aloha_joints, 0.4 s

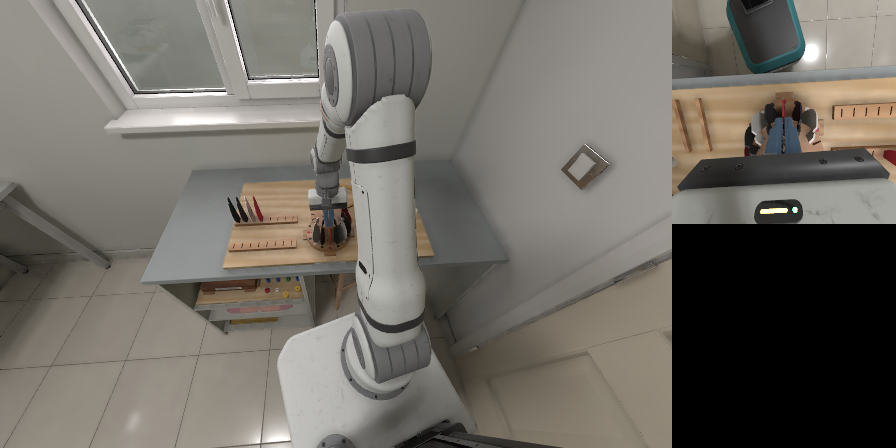R joints 4 23 123 2 44 9, 455 -23 156, -16 4 -99, 25 97 0, 2. Torso joints 516. Base. Head -20 52. Camera -6 124 761, 58 -22 -78, -35 -94 0
[0.074, 0.402, 2.138, 0.041, 0.766, 0.151, 0.02, 0.516, 0.000, 0.000, 0.000, -0.355, 0.902]

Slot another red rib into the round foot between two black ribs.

[0.078, 0.440, 2.117, 0.046, 0.771, 0.146, 0.00, 0.515, 0.000, 0.000, 0.000, -0.354, 0.902]
